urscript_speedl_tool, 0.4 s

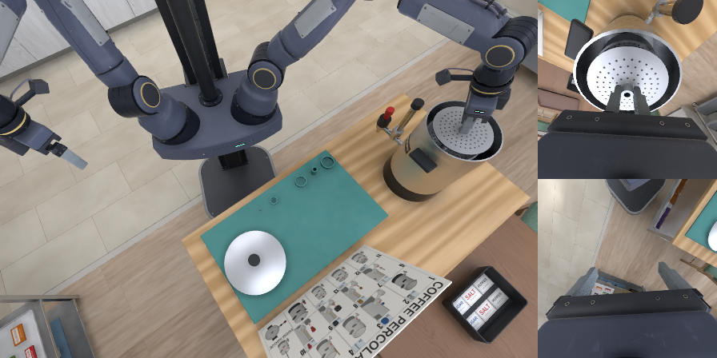R -513 531 304, 0 100 0, 91 0 -41, 110. L 480 565 392, 24 97 -11, 44 -1 90, 21. Base. Camera 872, -3 91 40, 100 3 0

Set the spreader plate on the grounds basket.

speedl(in_tool([0.000, 0.000, 0.000, 0.00, 0.00, 0.00]), a=5) # right
rq_move(0) # right
speedl(in_tool([0.008, 0.000, 0.023, 0.00, 0.00, 0.00]), a=5) # left
rq_move(255) # left
set_base([0.000, 0.000, 0.000])
